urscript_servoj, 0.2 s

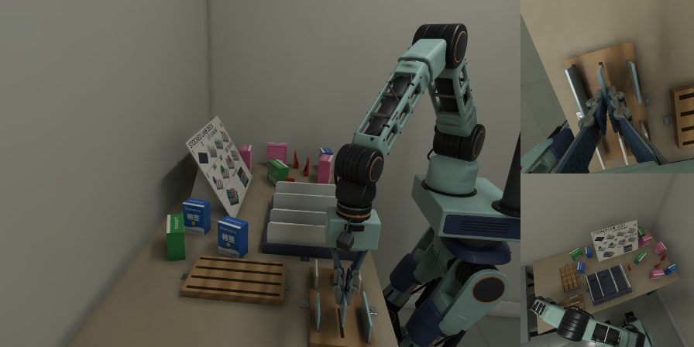R joints -51 40 2 90 -1 50 142, 369 434 74, 0 0 -100, 100 1 0, 4. Torso joints 392. Base. Camera 477 1084 570, 10 -93 -35, -99 -11 2
servoj([-0.8844, 0.7054, 0.0313, 1.5624, -0.0220, 0.8703, 2.4867])
rq_move(248)
set_torso([0.392])
set_base([0.000, 0.000, 0.0000])

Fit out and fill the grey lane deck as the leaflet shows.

servoj([-0.8586, 0.6231, 0.0290, 1.6290, -0.0167, 0.8891, 2.4573])
rq_move(255)
set_base([0.000, 0.000, 0.0001])
